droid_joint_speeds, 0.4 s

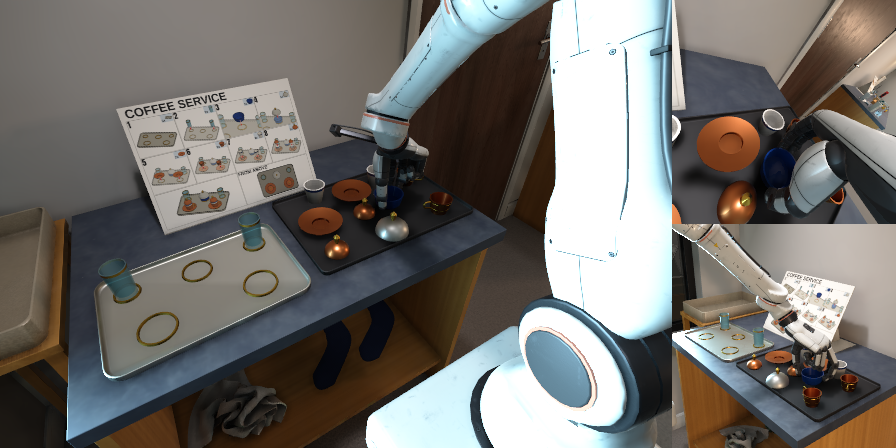R joints 10 20 115 -68 34 85, 623 -180 841, 0 0 -100, 57 -82 0, 68, tips 21 22 177, 34 110 178, 9 111 178, -14 57 91, -30 56 82. Torso joints 459. Base. Camera 20 311 1348, 69 -38 -62, -50 -87 -2

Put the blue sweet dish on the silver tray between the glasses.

[-0.13, -0.27, -0.06, 0.33, 0.33, -0.48, 0.62, 0.001, 0.004, -0.001, -0.001, -0.006, -0.001, -0.002, -0.009, -0.001, 0.000, 0.001, -0.013, 0.001, 0.003, -0.011, 0.000, 0.000, 0.000, 0.000]
